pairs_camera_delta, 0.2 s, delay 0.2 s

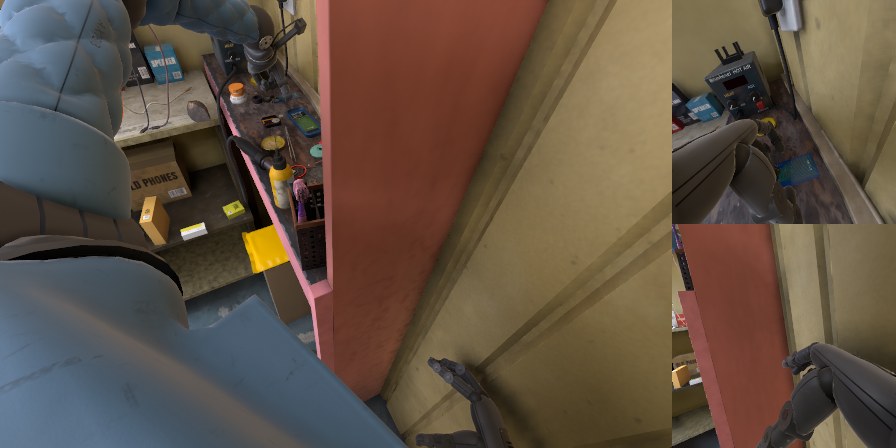R 161 299 527, -66 5 75, 33 -88 35, 96, tips 17 -13 122, 29 106 123, 6 107 125, -18 107 121. L -139 -335 800, 28 53 80, 54 60 -59, 30, tips 17 -15 108, 27 -78 109, 6 -44 75, -13 -40 67. Camera 1386, 0 -65 -76

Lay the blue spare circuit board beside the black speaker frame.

R: position x=+0 y=+0 z=+0 rotation rx=+0.1 ry=+0.0 rz=+0.0 | L: position x=+0 y=+9 z=+14 rotation rx=+0.2 ry=+0.1 rz=-0.1 grip=-1 thumb thumb_x=+0 thumb_y=+0 thumb_z=+0 index index_x=+0 index_y=+0 index_z=+0 middle middle_x=+0 middle_y=+0 middle_z=+0 ring ring_x=+0 ring_y=+0 ring_z=+0
